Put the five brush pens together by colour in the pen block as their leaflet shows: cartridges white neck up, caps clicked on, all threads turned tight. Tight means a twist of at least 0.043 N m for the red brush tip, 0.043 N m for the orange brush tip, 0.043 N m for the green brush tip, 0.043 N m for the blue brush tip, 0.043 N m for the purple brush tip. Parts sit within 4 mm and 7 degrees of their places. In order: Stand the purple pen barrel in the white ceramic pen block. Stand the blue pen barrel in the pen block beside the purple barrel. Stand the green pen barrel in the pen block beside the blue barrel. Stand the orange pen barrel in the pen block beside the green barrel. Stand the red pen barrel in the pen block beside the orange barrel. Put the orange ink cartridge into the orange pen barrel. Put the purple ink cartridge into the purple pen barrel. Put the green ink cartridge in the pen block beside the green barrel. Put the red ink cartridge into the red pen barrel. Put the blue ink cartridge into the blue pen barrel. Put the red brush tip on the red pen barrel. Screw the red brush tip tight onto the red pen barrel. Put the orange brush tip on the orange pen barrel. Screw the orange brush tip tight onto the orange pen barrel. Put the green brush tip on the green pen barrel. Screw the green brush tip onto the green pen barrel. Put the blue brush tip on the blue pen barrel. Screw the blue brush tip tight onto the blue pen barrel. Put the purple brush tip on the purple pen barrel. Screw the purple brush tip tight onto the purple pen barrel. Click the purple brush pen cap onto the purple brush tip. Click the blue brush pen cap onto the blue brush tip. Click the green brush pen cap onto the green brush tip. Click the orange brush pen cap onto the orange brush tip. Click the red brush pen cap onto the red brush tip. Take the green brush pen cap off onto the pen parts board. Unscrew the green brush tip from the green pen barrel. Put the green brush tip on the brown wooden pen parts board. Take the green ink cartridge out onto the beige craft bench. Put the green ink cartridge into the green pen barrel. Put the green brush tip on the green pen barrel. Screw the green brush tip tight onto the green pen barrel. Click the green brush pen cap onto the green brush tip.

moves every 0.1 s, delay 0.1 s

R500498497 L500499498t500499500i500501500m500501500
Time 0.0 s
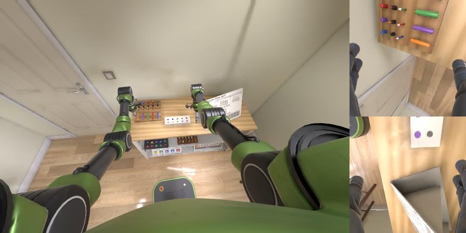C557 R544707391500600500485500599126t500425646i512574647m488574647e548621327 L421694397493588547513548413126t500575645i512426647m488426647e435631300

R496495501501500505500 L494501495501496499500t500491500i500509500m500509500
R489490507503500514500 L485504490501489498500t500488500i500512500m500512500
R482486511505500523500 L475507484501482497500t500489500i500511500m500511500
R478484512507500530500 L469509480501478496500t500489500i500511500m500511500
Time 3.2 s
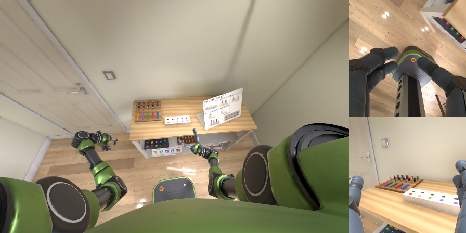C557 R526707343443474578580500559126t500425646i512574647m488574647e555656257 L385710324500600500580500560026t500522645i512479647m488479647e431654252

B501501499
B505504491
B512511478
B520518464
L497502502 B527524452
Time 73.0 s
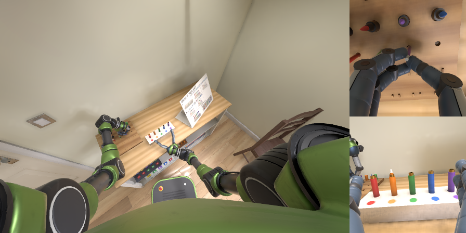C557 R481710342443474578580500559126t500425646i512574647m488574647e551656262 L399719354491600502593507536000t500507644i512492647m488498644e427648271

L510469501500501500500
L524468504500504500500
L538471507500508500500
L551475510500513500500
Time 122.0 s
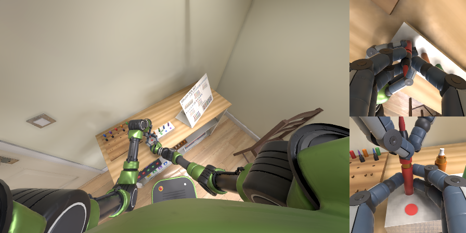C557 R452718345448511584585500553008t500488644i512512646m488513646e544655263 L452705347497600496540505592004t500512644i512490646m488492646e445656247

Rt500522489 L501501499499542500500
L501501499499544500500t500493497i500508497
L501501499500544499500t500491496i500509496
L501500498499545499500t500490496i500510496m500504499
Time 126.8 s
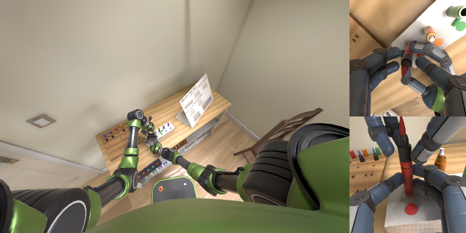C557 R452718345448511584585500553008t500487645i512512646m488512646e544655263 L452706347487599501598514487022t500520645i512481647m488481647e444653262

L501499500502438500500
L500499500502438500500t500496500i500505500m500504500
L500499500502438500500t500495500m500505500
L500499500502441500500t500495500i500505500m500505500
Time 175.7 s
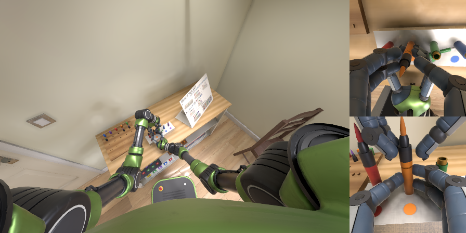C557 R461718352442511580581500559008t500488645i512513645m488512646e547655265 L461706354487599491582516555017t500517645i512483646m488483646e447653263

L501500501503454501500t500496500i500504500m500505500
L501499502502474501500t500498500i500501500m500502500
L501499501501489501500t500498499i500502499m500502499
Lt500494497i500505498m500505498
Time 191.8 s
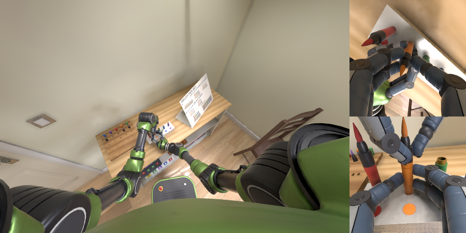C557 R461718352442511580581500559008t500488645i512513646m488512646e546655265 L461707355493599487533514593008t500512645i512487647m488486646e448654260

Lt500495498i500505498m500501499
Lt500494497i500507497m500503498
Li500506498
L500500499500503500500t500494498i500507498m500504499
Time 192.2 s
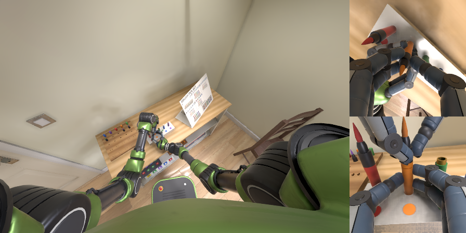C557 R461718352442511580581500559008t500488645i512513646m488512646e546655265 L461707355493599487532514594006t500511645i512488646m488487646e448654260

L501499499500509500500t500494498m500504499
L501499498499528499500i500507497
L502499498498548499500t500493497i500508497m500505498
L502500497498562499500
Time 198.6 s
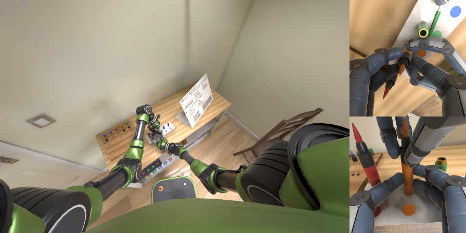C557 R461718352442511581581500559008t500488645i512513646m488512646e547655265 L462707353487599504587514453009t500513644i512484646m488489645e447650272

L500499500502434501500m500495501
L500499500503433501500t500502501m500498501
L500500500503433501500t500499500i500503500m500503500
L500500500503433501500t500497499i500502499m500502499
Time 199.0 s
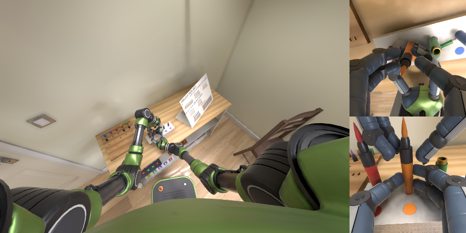C557 R461718352442511580581500559008t500488645i512513646m488512646e547655265 L461707354486599493592516536021t500519645i512481647m488481646e447652265

L499499501503437501500t500497500i500503500m500503500
L500499501503454501500t500496500i500504500m500504500
L501499502502474501500t500497501m500503501
L501500501501489501500t500496500i500504500m500504500
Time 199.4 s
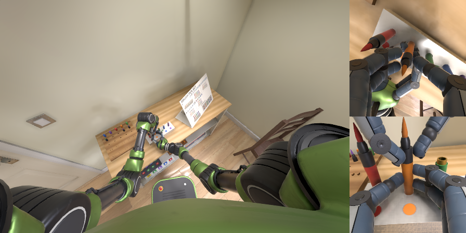C557 R461718352442511580581500559008t500488645i512513646m488512646e546655265 L461707354492599487541515590014t500516645i512485646m488484646e448654260

Lt500496500i500505500m500504500
Lt500495500i500499500m500505500
Lt500495500i500499500m500505500
Lt500498499i500503499m500501499
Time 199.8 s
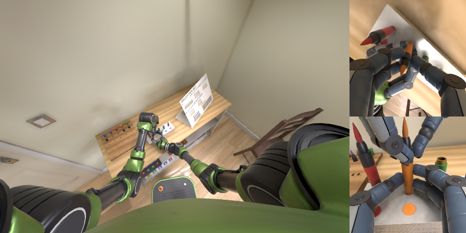C557 R461718352442511580581500559008t500488645i512513646m488512646e546655265 L461707355493599487532514594007t500512646i512487647m488488647e448654260

Lt500495497i500509497m500504498
Lt500492496i500511497m500506497
L500499498i500509497
L500499498m500506498
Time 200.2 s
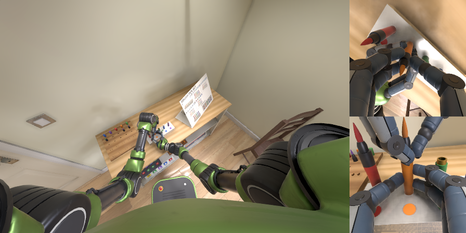C557 R461718352442511580581500559008t500488645i512513646m488512646e546655265 L461707355493599487532514594004t500510645i512488647m488489646e448654260

hold
hold
L501500499500512500500
L501500498499525499500
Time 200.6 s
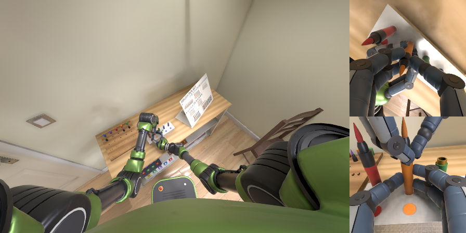C557 R461718352442511580581500559008t500488645i512513646m488512646e547655265 L461707355493599487532514594004t500510645i512488647m488490646e448654259

L502500498499540499500
L502500498498549499500
L502499498498554499500
L501499498498554499500t500492496i500509497
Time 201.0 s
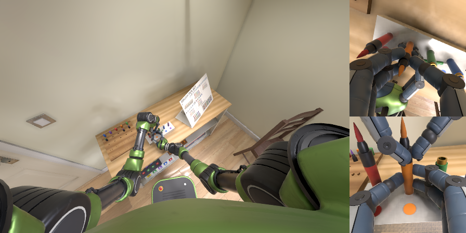C557 R461718352442511581581500559008t500488645i512513645m488512646e547655265 L462707354488599490568515572003t500510645i512488647m488491646e447653261

L501499498499548498500t500491496i500510496
L501499498499539498500t500490495i500512495m500502499
L500499498499524499500t500491496m500500499
Lt500490496i500515494
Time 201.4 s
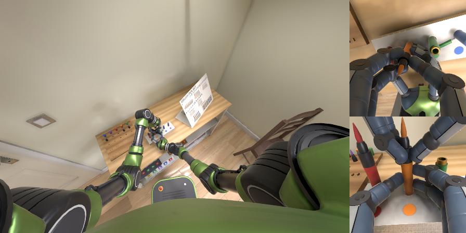C557 R461718352442511581581500559008t500488645i512513646m488512645e546655265 L462707354486599497597515520001t500509644i512486647m488495644e447652266

hold
Lm500499501
hold
Li500516493
hold
L500499499500509500500
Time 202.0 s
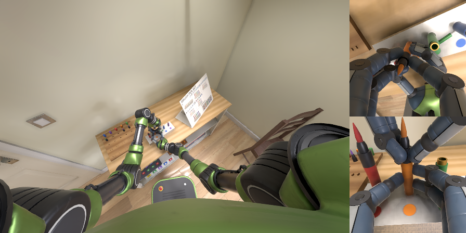C557 R461718352442511581581500559008t500488645i512513646m488512645e546655265 L462707354485599497598515511001t500509644i512486647m488495644e447652267

L500499498499525500500
L500499498499539500500
L500499498498546499500t500490495i500513495m500503498
L500498498498541499500
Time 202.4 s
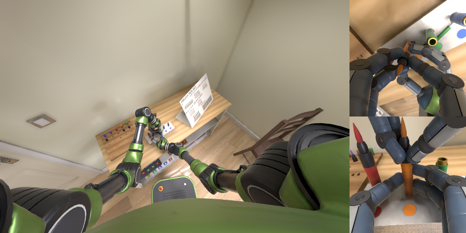C557 R461718352442511581581500559008t500488645i512513646m488512645e546655265 L462707353485599500599515493000t500508644i512486647m488496644e447651269

L500498498499529499500i500514495m500501500
Rt500512495i500491497m500490496 L501498498499516500500t500495498i500507498m500499501
Rt500501500i500500501m500500501 Lt500501500i500501500
Rt500499500i500502500m500502500 L500499499t500502500i500499499m500497501
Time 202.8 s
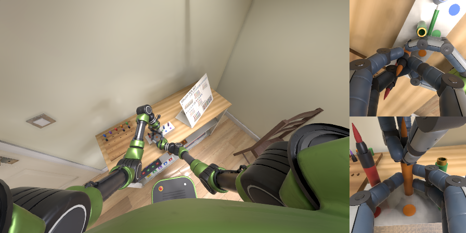C557 R461718352442511581581500559008t500487645i512513646m488512645e546655264 L462707353487599505585513449000t500507644i512486648m488499642e448649273

Rt500498500i500502500m500503500 Lt500503500i500498499m500495501
Rt500497499i500503499m500503499 Lt500504500i500497499m500494501
Rt500497499i500503499m500503499 Lt500507501i500496500m500489502
Rm500502500 Lt500507501i500497499m500487503
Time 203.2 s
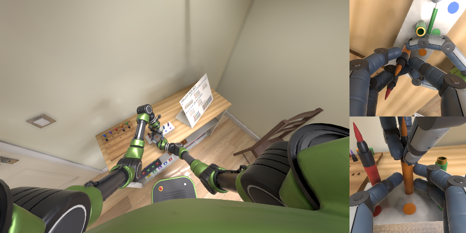C557 R461718352442511580581500559014t500485646i512516646m488515646e546655265 L462707353487599504584513447003t500510644i512483647m488497643e448649274

Rt500497500i500502500m500502501 Lt500505501m500485504
Ri500501501m500502501 Lt500503501m500484504
Rt500498501i500501501m500502501 Li500501499m500484504
Ri500501501 L500498501501494500500i500502499m500484504
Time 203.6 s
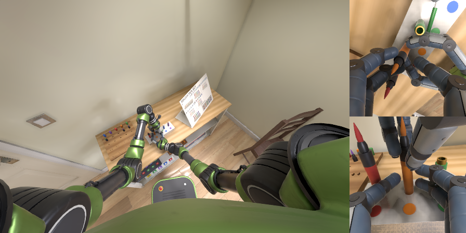C557 R461718352442511580581500559020t500481645i512518646m488518646e546655265 L462707353487599504584513447017t500517645i512478647m488489644e447649274

L500495500500484500500i500503500m500495502
R503499495 L500492499500474500500i500503500m500504500
R509497486 L500490499500470500500m500507499
R519497484 L501486499501474500500t500504500i500499500m500503499
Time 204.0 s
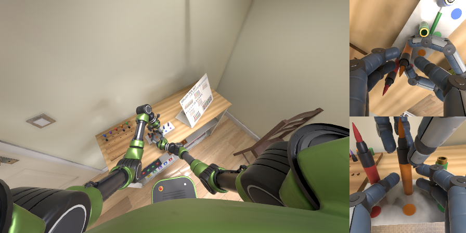C557 R461718352442511580581500559022t500480646i512519647m488519646e547655264 L462706353486599502591514462022t500518646i512481646m488477648e447650272

R528497491 L501480499
R531498503501500501500 L495475498500494500500t500503500
R528499512 L485472498500497500500
R520499514 L469477497500495499500
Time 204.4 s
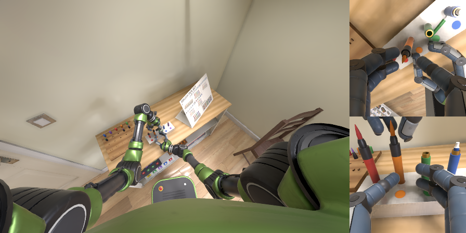C556 R470717349441511580581500559022t500480646i512519647m488519646e552656258 L461699353486599499598514484024t500522646i512480646m488480647e447650271

R510500509 L453487495501490499500
L441496493501485500500
L435503492501480500500
L434507491501477500500
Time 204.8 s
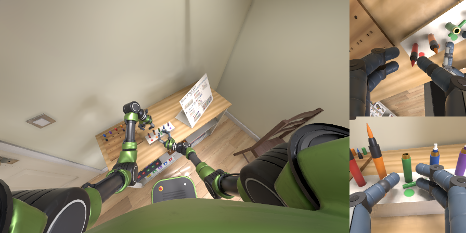C557 R475717352441510580581500559022t500480646i512519647m488519646e552656259 L446694352487599499599513495025t500522646i512480646m488480647e442651268

L434509491501474499500
L434510492501471500500
L433511493501469500500
L433513493501469500500
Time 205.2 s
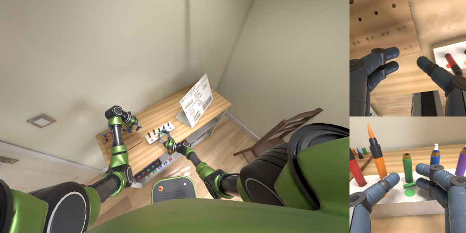C557 R475717353441510580581500559022t500480646i512519647m488519646e552656259 L422697349490599496596511527025t500522646i512480646m488480647e437652265

L433513492502469500500
L434513492502469500500
L434513492502469500500
L435514492501472500500
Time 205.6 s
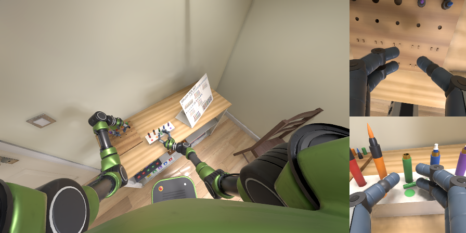C557 R475717353441510580581500559022t500480646i512519647m488519646e552656259 L398702347493600494578510562025t500522646i512480646m488480647e430651264

L435514493501474500500
L440515493501478501500
L446515494501482501500
L458517495501487501500
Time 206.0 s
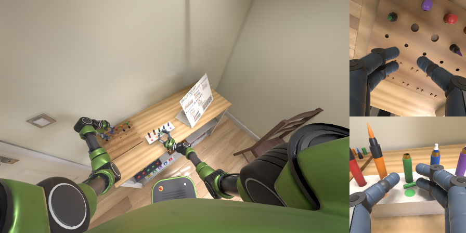C557 R475717353441510580581500559022t500480646i512519647m488519646e552656259 L377707345496600493556508582025t500522646i512480646m488480647e422649267

L472519496501491501500
L485517497501495501500
L495510499
hold
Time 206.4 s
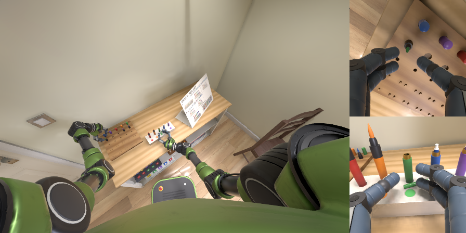C557 R475717353441510580581500559022t500480646i512519647m488519646e552656259 L362714343498600493541507591025t500522646i512480646m488480647e416646269

hold
hold
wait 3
L501498500
hold
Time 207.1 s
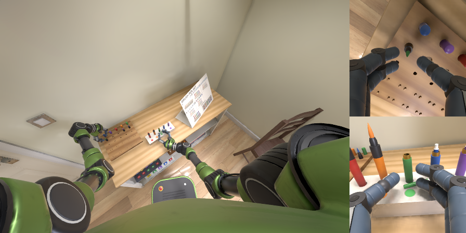C557 R475717353441510580581500559022t500480646i512519647m488519646e552656259 L361715343497600493541507591025t500522646i512480646m488480647e415646269

hold
R497499505 L502508500
R493500510 L502518500
R491500513 L502524500
R491501512 L501523500
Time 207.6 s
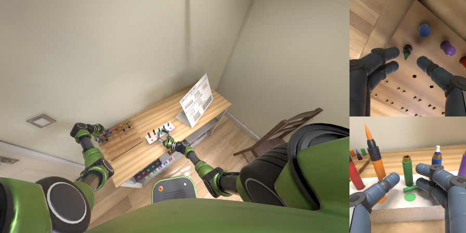C557 R473717355441510580581500559022t500480646i512519647m488519646e551656261 L362719344497600493541507591025t500522646i512480646m488480647e415645270

R493501510 L501518499
R495501507t500505500i500496500m500496500 L501513499t500496500i500504500m500505500
R498500503t500506500i500495500m500495500 L501507499500499501500t500495500
R500499501t500506500i500495500m500495500 L501502499t500495500i500505500m500505500
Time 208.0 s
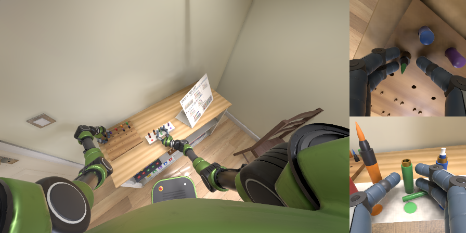C557 R471718358441510580581500559018t500482646i512518647m488517647e548655266 L362726344497600493541507591021t500520646i512482646m488482647e414644271

Rt500506500i500495500m500495500 Lt500495500i500505500m500505500
Rt500501500i500495500m500499500 Lt500495500i500505500m500505500
Rt500506497i500496498m500496498 Lt500495500i500505500m500506500
Rt500516492i500489495m500489495 Lt500495500i500505500m500506500
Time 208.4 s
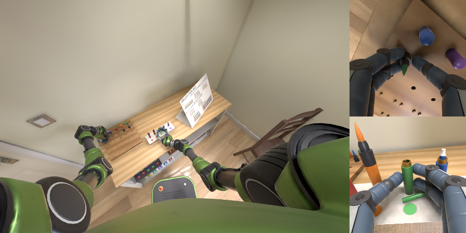C557 R471718359441510580581500559012t500485646i512514647m488515647e548655267 L362726344496600493540508591009t500514645i512487647m488488647e413644271

Rt500524487i500483492m500482492 Lt500499500i500501500m500501500
Rt500525486i500481491m500480491 Lt500495497i500504498m500504497
Rt500524487 Lt500490495i500507496m500508496
Rt500523488i500481491 L501498499t500488494i500509496m500510495
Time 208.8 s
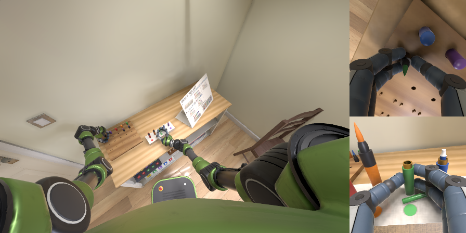C557 R471718359441510580581500559008t500488644i512513646m488514646e548655267 L362726344497600493540508591007t500513645i512488647m488489647e414644271

Rt500522489m500479491 L501491499
L501482499t500490496
L502471499
L506462500i500509497m500509497
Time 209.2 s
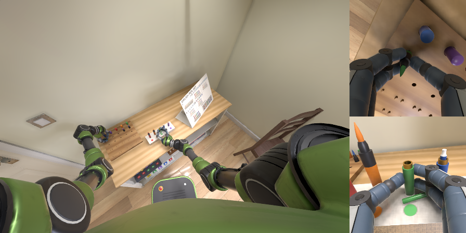C557 R471718359441510580581500559008t500489644i512513646m488514646e548655267 L362723343496600493540508591004t500511644i512489646m488490646e415645270

L517457502500501500500
L530456504
L545461507
L556467508499501500500
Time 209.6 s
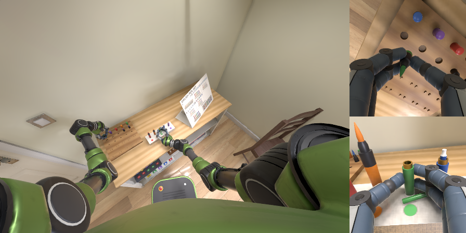C557 R471718359441510580581500559008t500489644i512513646m488514646e548655267 L369708345496600493541508591004t500511644i512490646m488490646e419648267

L563475509
L565479510499501500500
L567483510499501500500
L567484510499502500500
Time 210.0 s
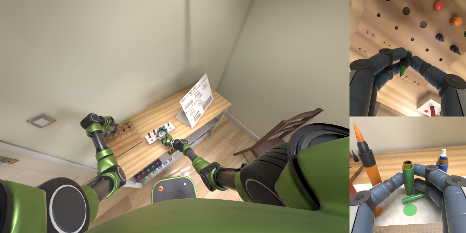C557 R471718359441510580581500559008t500489644i512513646m488514646e548655267 L391699348495600492542509590004t500511644i512490646m488490646e429651263

L567486510
L568488510499501500500
L568489510500501500500
L568491510500501500500
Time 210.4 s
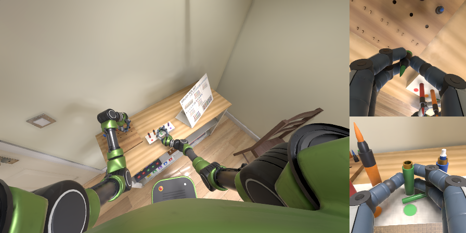C557 R470718359441510580581500559008t500489644i512513646m488514646e548655267 L415694352494599491543510590004t500511644i512490646m488490646e437653261

L568492510500501500500
L568494511500501500500
L568498510
L567501510
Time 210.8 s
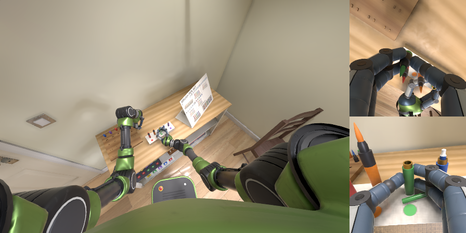C557 R470718359441510580581500559008t500489644i512513646m488514646e548655267 L440692356494599491545511589004t500511644i512490646m488490646e442653261

L563506509
Rt500521489i500480490m500479490 L558509508
L548514507
L537517505
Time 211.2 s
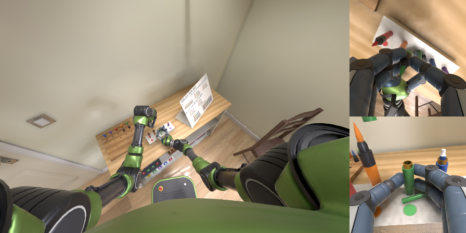C557 R470718359441510580581500559008t500488644i512513646m488513646e547655267 L462694360494599491545511589003t500511644i512490646m488490646e447652264

L523518502
L512517500
L504511500
hold
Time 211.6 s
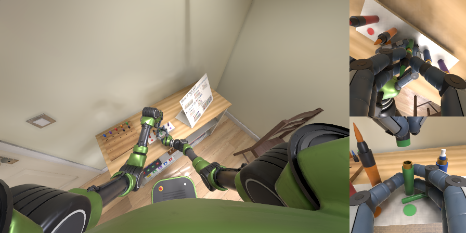C557 R470718359441510580581500559008t500488644i512513646m488513646e547655267 L470700361494599491545511589003t500511644i512490646m488490646e450652265

L500500499
hold
hold
Lt500491497i500509496m500509496
hold
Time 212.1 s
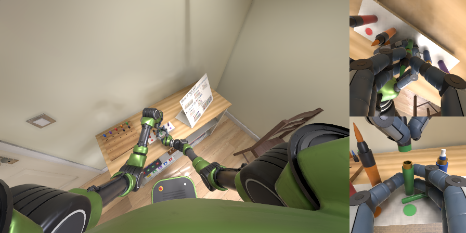C557 R470718359441510580581500559008t500488644i512513646m488513646e547655267 L470702361494599491545511589004t500511644i512490646m488490646e450652265

hold
hold
L501502498498500500500
L503504498497500500500
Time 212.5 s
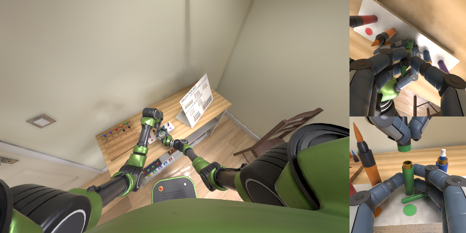C557 R470718359441510580581500559008t500488644i512513646m488513646e547655267 L470702361494599491545511589004t500511645i512490646m488491646e450652265

L503506498
Rt500521490m500479490 L502506499
L501506499
L500505499500502500500
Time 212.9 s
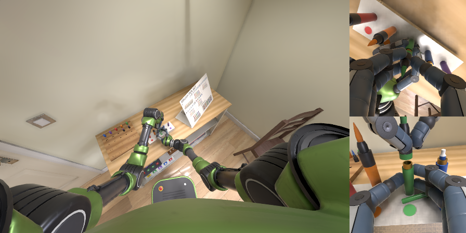C557 R470718359441510580581500559008t500488644i512513646m488513646e547655267 L471704361494599488545513589004t500511645i512490646m488491646e450652266

L501504499500508500500
L501502499499516501500
L501502498499529501500
L501502498499539500500
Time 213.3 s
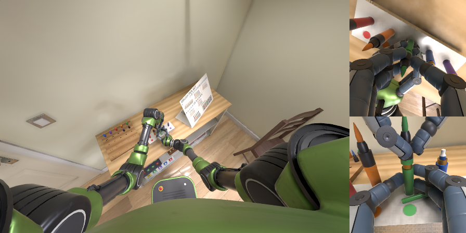C557 R470718359441510580581500559008t500488644i512513646m488513646e547655267 L471706361493599489552514584004t500511645i512490646m488491646e450651267

L501502497498546500500
L501502497498548500500
L501502497498548500500
L501502497498548500500
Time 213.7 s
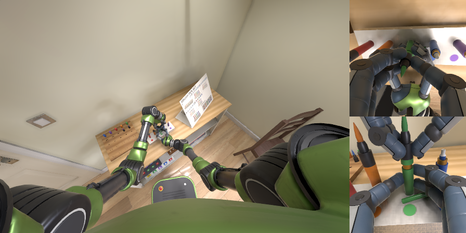C557 R470718359441510580581500559008t500488644i512513646m488513646e547655267 L471706360486599493591516539003t500511645i512490646m488491646e450650271

L500502496498549500500
L500502496497549500500
L499502496497548500500
L499502496497547500500
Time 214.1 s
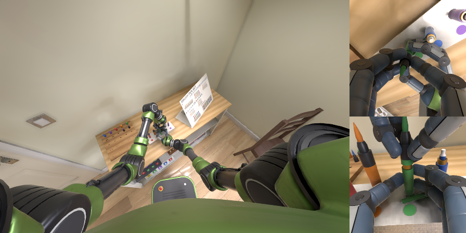C557 R470718359441510580581500559008t500488644i512513646m488513646e547655267 L471706360484599501597516479003t500511645i512490646m488491646e451648277

L499501497498539500500
L499501497498529500500
L500499499499516500500
hold
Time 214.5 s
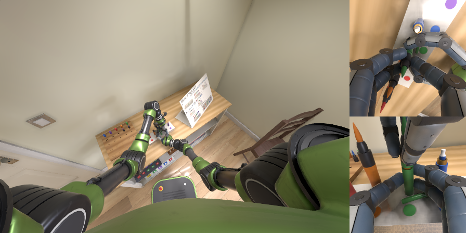C557 R470718359441510580581500559008t500488644i512513646m488513646e547655267 L471706359486599506578515439003t500511645i512490646m488491646e452645281

L500500499500502501500
hold
hold
L499499499501498499500t500493497i500506497m500505498
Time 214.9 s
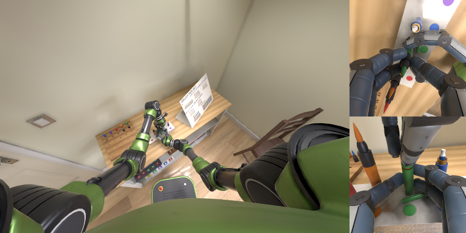C557 R470718359441510580581500559008t500488644i512513646m488513646e547655267 L471706359485599506575515436003t500511645i512490646m488491646e452645282

L498499500503497498500t500497499i500502499m500502499
L498499500503495498500t500501500i500499500m500499500
L499499500502491499500t500502500i500498500m500498500
L500499500502473500500t500503500i500496500m500497500
